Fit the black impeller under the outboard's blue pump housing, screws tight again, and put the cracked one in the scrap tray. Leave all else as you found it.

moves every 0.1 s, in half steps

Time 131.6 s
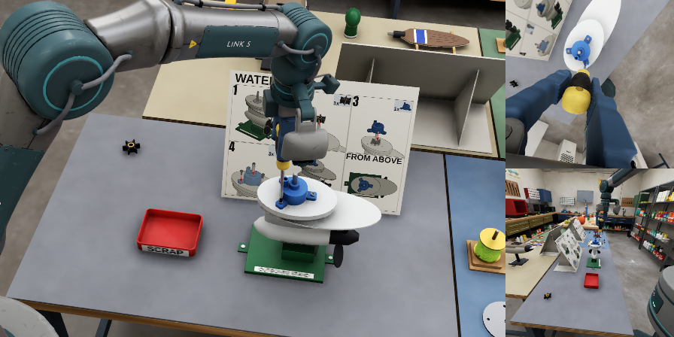C546 R522707458498600501526502403031e449616403

R499484498499484498500
R490482498499544497500
R482488502499592497500
R481496504500610498500
R484498508500614500500
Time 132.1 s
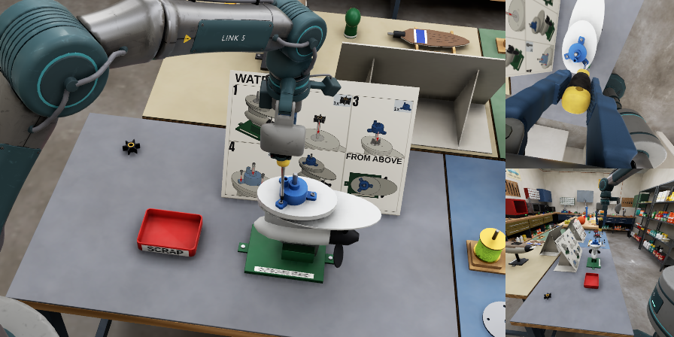C546 R520705458500600500479500402031e447614403

R486496509500614502500
R490496511501614502500
R491498514500614500500
R494498516500614500500
R496496516501614498500
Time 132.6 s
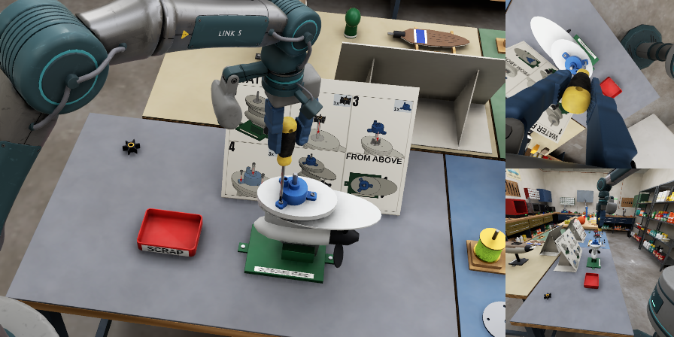C546 R518705462499600500404499473031e447615405

R501496513502614499500
R507496510502614500500
R509498509502614500500
R512498508500614500500
R511496505500614500500
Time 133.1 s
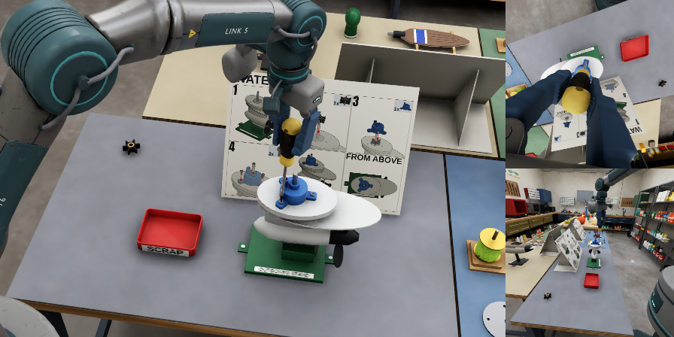C546 R521705465499600500431499572031e449617407

R511496500501614499500
R512498496501614498500
R511496493501616498500
R509496493500616498500
R507496491500614498500
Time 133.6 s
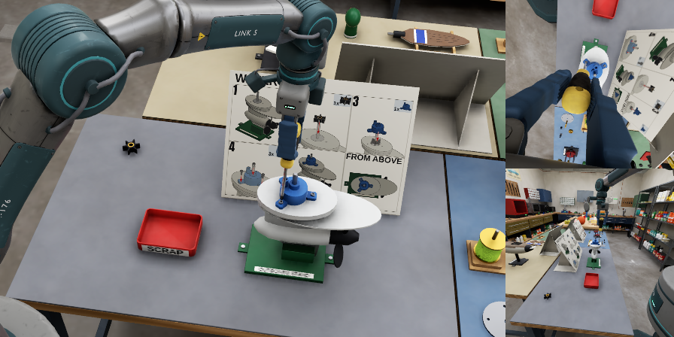C546 R525705464500600501533499594031e451619407

R508496487500614500500
R504498483500614500500
R500498483500606500500
R497496491498566499500
hold
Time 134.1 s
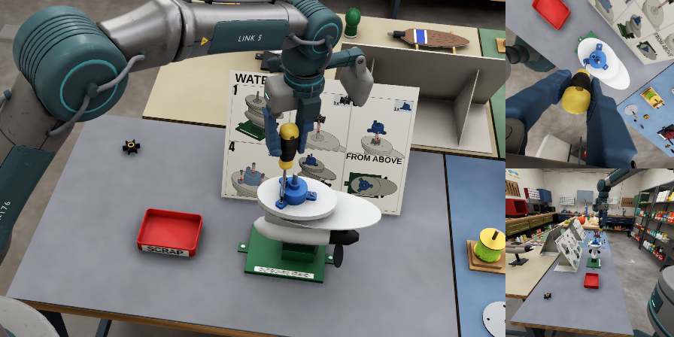C546 R526705461500600500596500530031e452619406

R498496499500502500500
R496496499500502500500
R496496499
hold
hold
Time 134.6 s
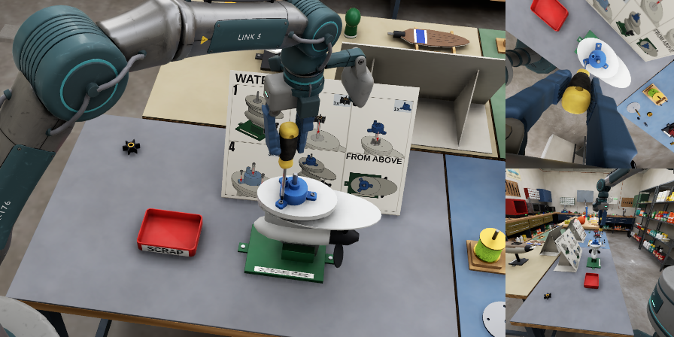C546 R526705461500600500596500528031e452619406

R496500499
R494504500
R494510500
R496512501500492500500
R499508504502452501500
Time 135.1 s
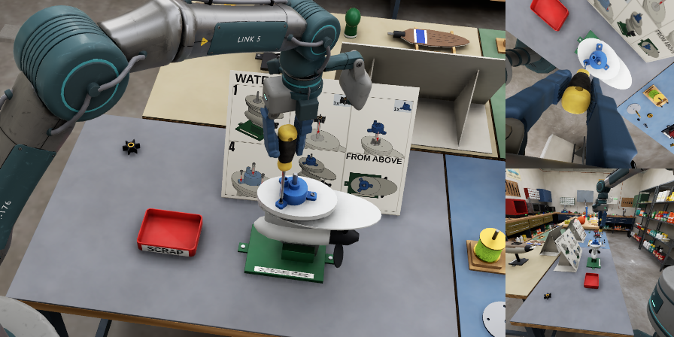C546 R526706461500600500595500530031e452619406

R495506509502408501500
R491506514500388500500
R491506513500386500500
R485506510500384500500
R482504505502384499500
